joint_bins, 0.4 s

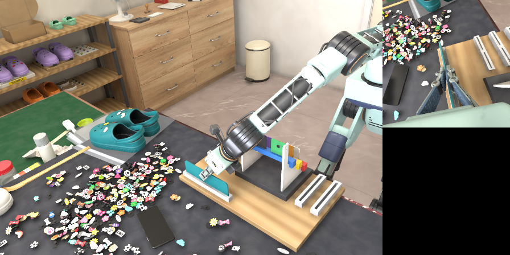R joints -2 75 -25 46 -15 58 -88, 704 -261 74, 1 -60 -80, -100 -2 0, 3. Torso joints 305. Base. Camera 1229 339 771, -53 -65 -54, -72 68 -11

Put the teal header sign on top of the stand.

111 94 117 165 134 127 122 0 128 128 128 128
